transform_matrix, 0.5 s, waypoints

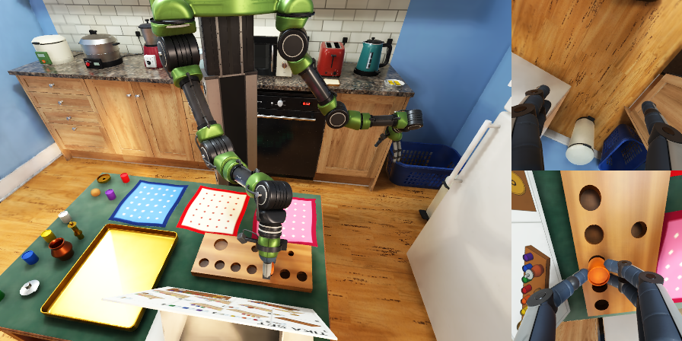R 711 -106 865, -3 3 -100, -89 46 4, 20, tips 0 -19 144, 12 19 146, -12 19 147. L 254 740 772, 0 0 -100, -100 0 0, 126, tips 0 75 145, 12 -74 147, -12 -74 147. Base. Camera 1066 -264 1534, -74 25 -63, 32 95 0
right matrix: -0.463 -0.886 -0.034 0.711 -0.886 0.462 0.031 -0.106 -0.012 0.045 -0.999 0.865; gripper: 0.020; thumb: 0.000 -0.019 0.144; index: 0.012 0.019 0.146; middle: -0.012 0.019 0.147
left matrix: 0.000 -1.000 -0.002 0.254 -1.000 0.000 -0.002 0.740 0.002 0.002 -1.000 0.772; gripper: 0.126; thumb: 0.000 0.075 0.145; index: 0.012 -0.074 0.147; middle: -0.012 -0.074 0.147
base: 0.000 0.000 0.000

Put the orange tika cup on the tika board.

right matrix: -0.463 -0.885 -0.038 0.711 -0.886 0.462 0.037 -0.106 -0.015 0.051 -0.999 0.859; gripper: 0.005; thumb: 0.000 -0.002 0.138; index: 0.012 0.004 0.141; middle: -0.012 0.003 0.141
left matrix: 0.000 -1.000 -0.002 0.253 -1.000 0.000 -0.002 0.740 0.002 0.002 -1.000 0.773
